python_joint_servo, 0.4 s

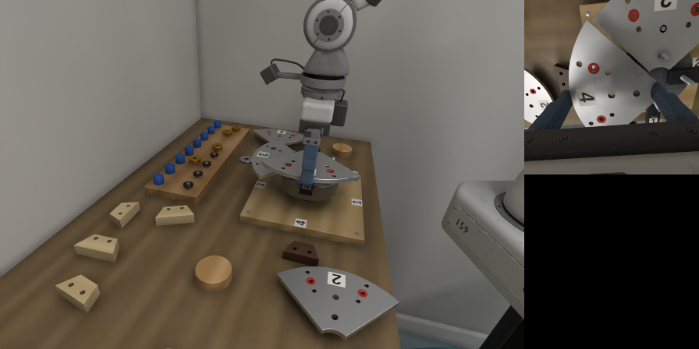R joints 20 17 128 0 36 -2, 431 -138 134, -1 0 -100, -32 -95 0, 105. Torso joints 554. Base. Camera 575 338 388, -10 -86 -51, -99 9 6
arm.servo_j([0.356, 0.291, 2.229, 0.003, 0.628, -0.033])
arm.gripper.move(0.105)
torso.move(0.554)
base.move(0.000, 0.000, 0.000)

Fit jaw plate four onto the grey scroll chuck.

arm.servo_j([0.354, 0.298, 2.234, 0.004, 0.616, -0.033])
arm.gripper.move(0.095)
